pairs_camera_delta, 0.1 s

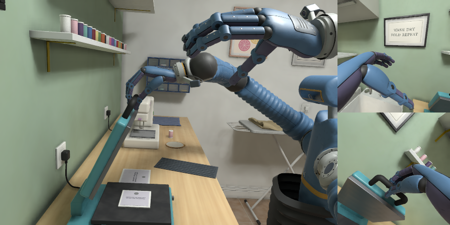R -104 -30 753, -62 77 14, -79 -60 -15, 6, tips 12 28 146, 24 52 144, 6 48 143, -10 55 140. L 79 -84 425, -75 39 53, 65 34 67, 116, tips 15 27 139, 23 -111 142, 6 -111 142, -11 -111 137. Camera 508, 6 -98 -20

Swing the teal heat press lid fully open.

R: position x=-2 y=-6 z=-2 rotation rx=+0.1 ry=+0.0 rz=+0.6 grip=-5 thumb thumb_x=+1 thumb_y=+5 thumb_z=+1 index index_x=+0 index_y=+1 index_z=+0 middle middle_x=+0 middle_y=+0 middle_z=-1 ring ring_x=+0 ring_y=+0 ring_z=-1 | L: position x=-1 y=+0 z=+0 rotation rx=-0.1 ry=+0.0 rz=+0.1
